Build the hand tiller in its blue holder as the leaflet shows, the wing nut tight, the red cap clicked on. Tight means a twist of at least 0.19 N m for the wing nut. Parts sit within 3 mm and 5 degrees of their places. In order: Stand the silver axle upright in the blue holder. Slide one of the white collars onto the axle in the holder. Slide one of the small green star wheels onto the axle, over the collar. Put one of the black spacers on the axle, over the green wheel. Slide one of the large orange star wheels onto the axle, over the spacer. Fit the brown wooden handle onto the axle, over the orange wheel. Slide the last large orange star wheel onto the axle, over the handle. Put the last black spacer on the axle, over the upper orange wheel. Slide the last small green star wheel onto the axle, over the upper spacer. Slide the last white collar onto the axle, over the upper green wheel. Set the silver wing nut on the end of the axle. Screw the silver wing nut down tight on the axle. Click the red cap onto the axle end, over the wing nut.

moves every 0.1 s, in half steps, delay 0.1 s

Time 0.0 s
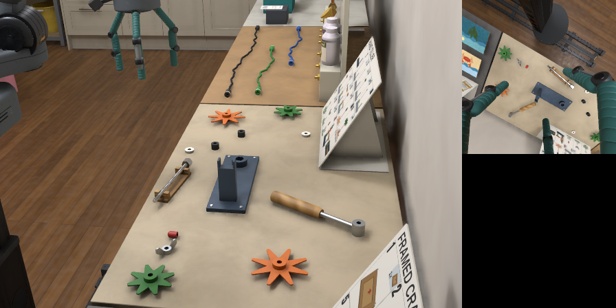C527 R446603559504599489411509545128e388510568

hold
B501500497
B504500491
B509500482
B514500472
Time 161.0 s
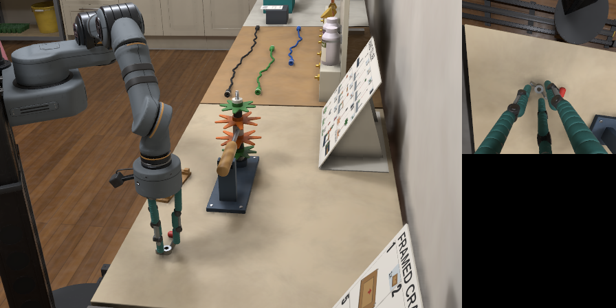C527 R454688514500600500432500573036e435577556

R503522499
R502518501
R500512500
hold
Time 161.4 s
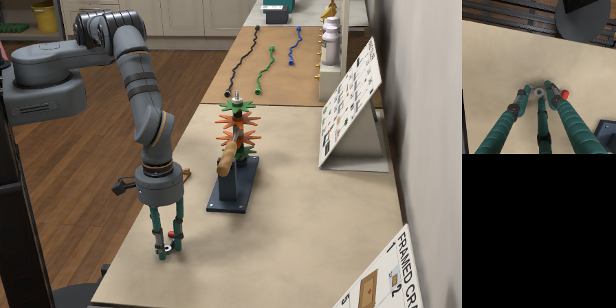C527 R455692514500600500432500573036e436580555

R500502500
hold
R502500501500500500478
hold
hold
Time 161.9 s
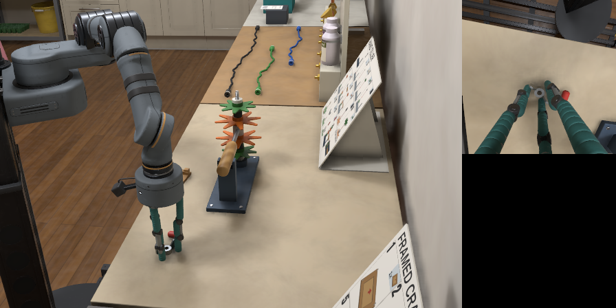C527 R455693514500600500432500573035e436581555

hold
hold
hold
hold
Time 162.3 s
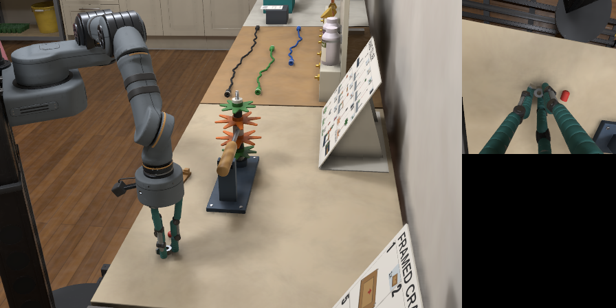C527 R455693514500600500432500573022e436581555

R498500499500500500492
hold
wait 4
R502490501
R501478503
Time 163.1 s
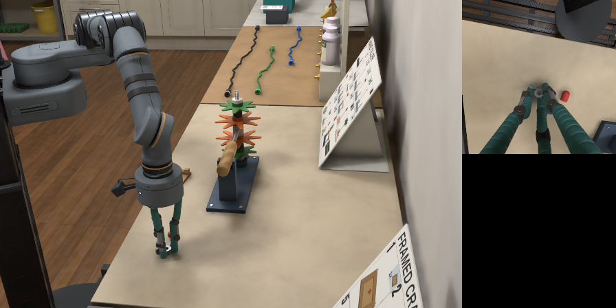C527 R454693514500600500432500573021e436581555

R505462512500496500500
R509448525500494500500e499464531
R518442546500490500500
R526444566502486501500
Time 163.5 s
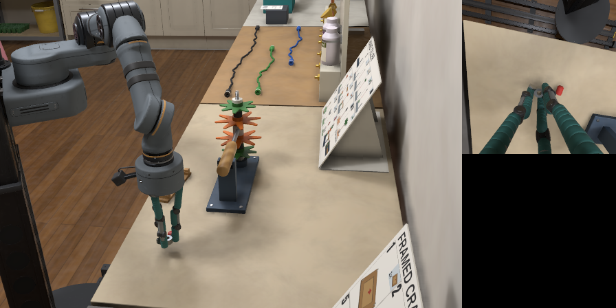C527 R456685517500600500430501571021e435575559

R532446576501482503500
R531448581501482503500
R531446581502482501500
R531446581502482501500
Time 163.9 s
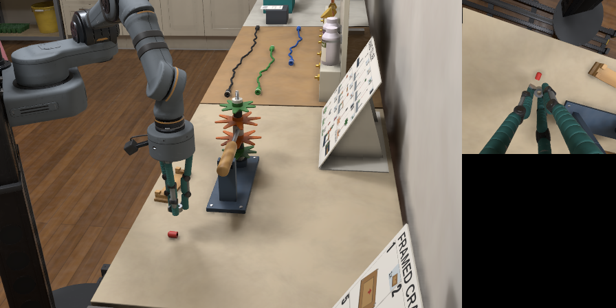C527 R462673532500600499422501563021e437564573

R531446581502482501500
R533448582502482501500
R533448582502482501500
R533446582502482501500
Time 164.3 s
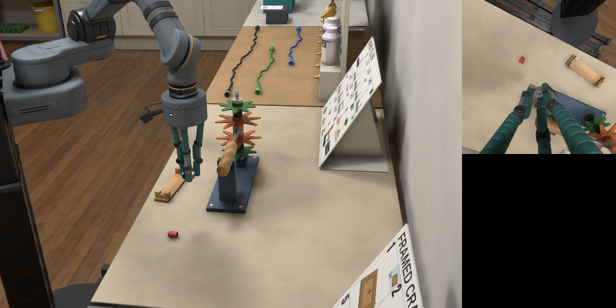C527 R469662550500600499414500551021e437554587

R533446582502482501500
R531448581502482501500
R533448582502482501500
R533446582500482500500
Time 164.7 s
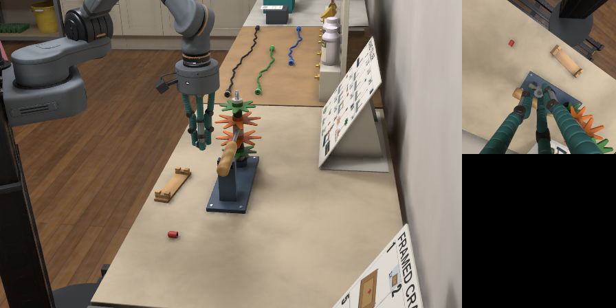C527 R475650568500600499408500539021e437547601

R533446582500482500500
R531448581502482501500
R532448579502482501500
R535450578503482499500
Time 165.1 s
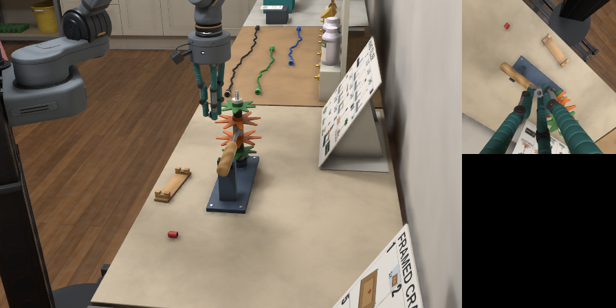C527 R482638586500600499404500527021e436541613

R539460580503482499500e505502541
R544474578500482500500e515510540
R551492578500482500500
R554504568500484500500
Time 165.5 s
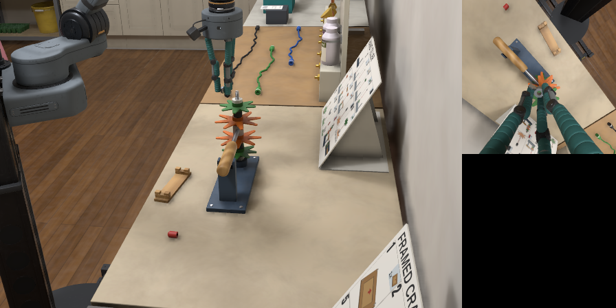C527 R490629603500600500401500513021e437541622

R543510551501488498500
R528508533501492498500
R512502516
R505500503501498498500
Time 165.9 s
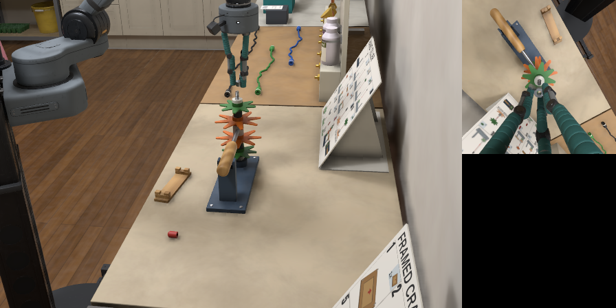C527 R499631615499600499400499504021e443544626

hold
hold
hold
hold
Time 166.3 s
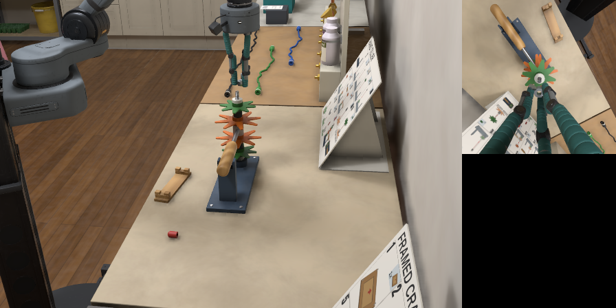C527 R500631615500600500400500503021e444544627

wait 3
R494502494
R488506489
R483510484
R483510486502500501500
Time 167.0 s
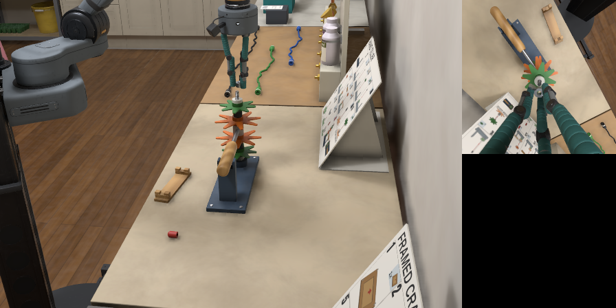C527 R498632614500600500400500503021e443544626

R490506490
R497504496
hold
hold
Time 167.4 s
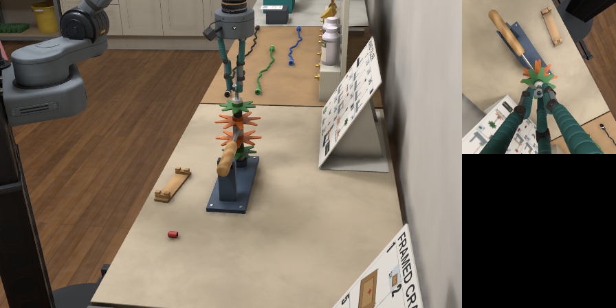C527 R496633612500600501400500503021e442543625

R500500500
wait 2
R502504501
R503508504
R503510504
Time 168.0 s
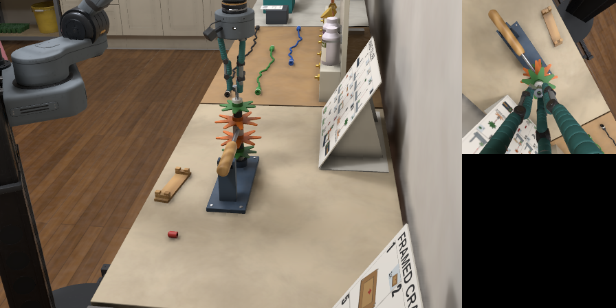C527 R497633612500600500400500503021e442544625

R499512502
R498512499
R500512500
R500512500
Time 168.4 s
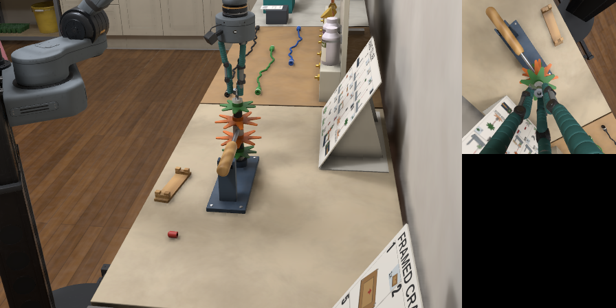C527 R497636612500600500400500503021e443544625

R498510499
R498510499
R500500500
hold
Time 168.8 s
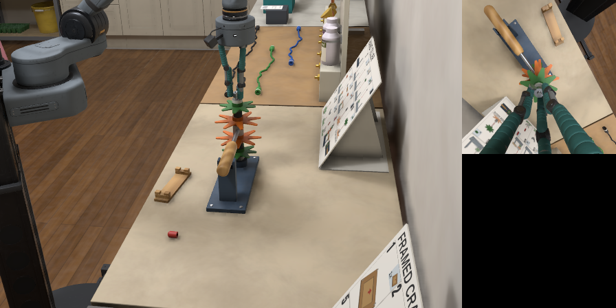C527 R497638612500600500400500503021e443545625

hold
hold
hold
hold
R500500500500546500500
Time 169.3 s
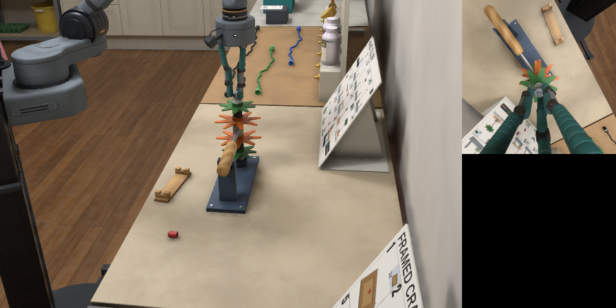C527 R497638612500600500400500503021e443545625

R500500500500592500500
R500500500500610500500
R500500500498610499500
R502500501497612501500
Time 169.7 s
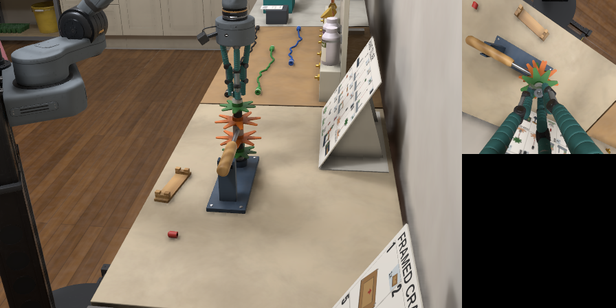C527 R497638612500600501416500554021e443546625

R500500500497612501500e496516507
R500500500497610501500
R498500499497610501500
R500500500497612501500
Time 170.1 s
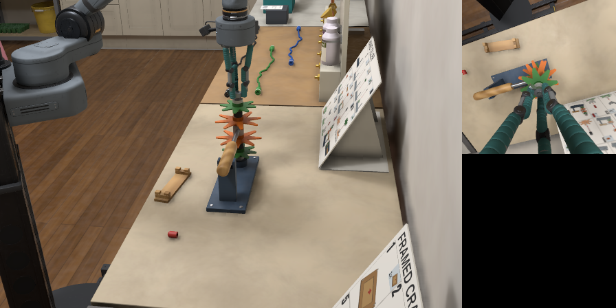C527 R497638612500600501482500598021e442548626

R500500500497612501500
R500500500497612501500
R498500499499612502500
R498500499499610502500
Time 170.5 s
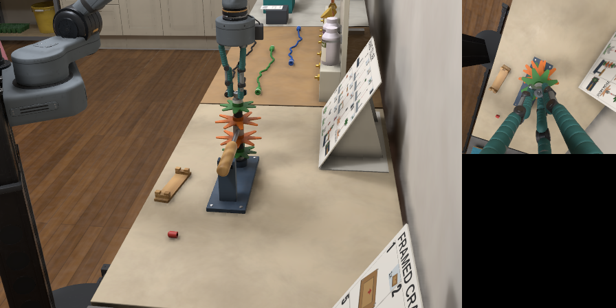C527 R497638612500600500561500579021e442550627

R500500500499610502500e496514503
R500500500497612501500
R500500500497612501500
R500500500497612501500
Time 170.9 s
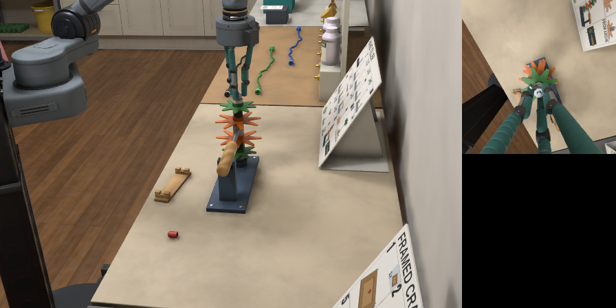C527 R497638612500600500600500509021e441552627

R498500499499612502500
R498500499497612501500
R498500499497610501500
R498500499497610501500
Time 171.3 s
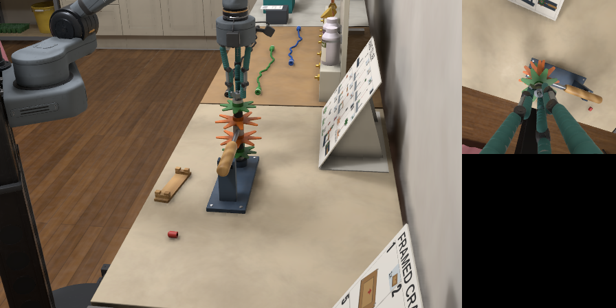C527 R497638612500600500574500433021e441554627

R500500500499612502500
R500500500499612502500
R500500500499604502500
R497500501499566502500
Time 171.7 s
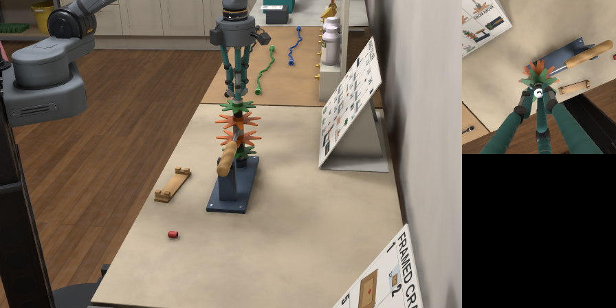C527 R497638612500600500500500400021e441556627

Re496516500
Re499516502
R500500500
hold
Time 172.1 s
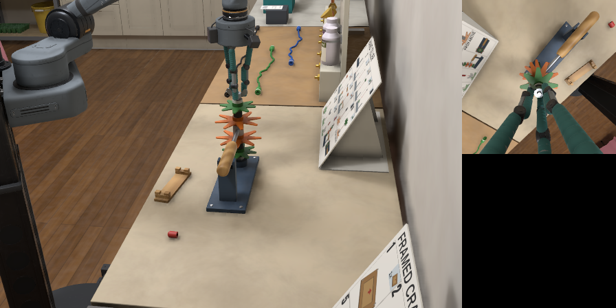C527 R497638612500600500472500404021e440558627

hold
R500500500500502500540
R499500502501502498540
R500500500502500501540
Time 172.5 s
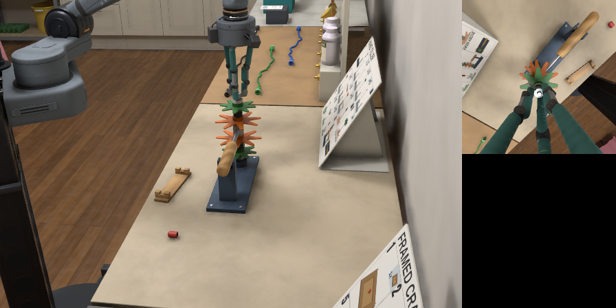C527 R497638612500600500471500404022e441559628

R500500500502500501536
R501500498500500500500
hold
hold
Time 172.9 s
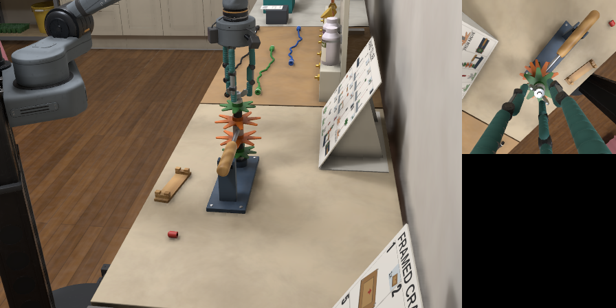C527 R497638612500600500471500404054e441559627

hold
R502502501500492500500
R500502500500456500500
R500500500500416500500
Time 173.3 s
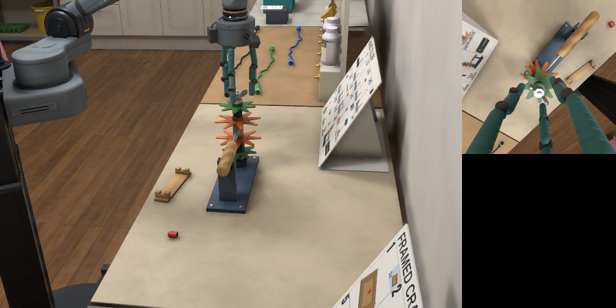C527 R497638612500600500473500404064e441558627

R500498500502396501500
R500498500503392499500
R500500500501392498500
R500500500501392498500
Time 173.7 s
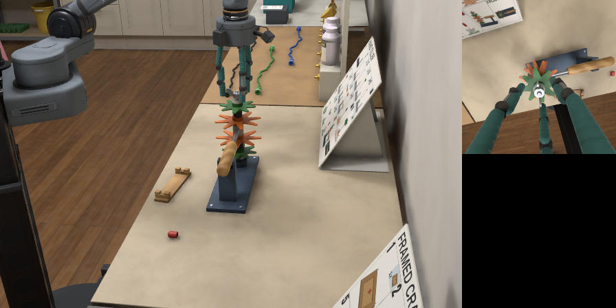C527 R497638612500600500542500409064e441556627

R499500502500392500500e504494500
R500500500502392501500
R500498500502392501500
R499500497501392498500
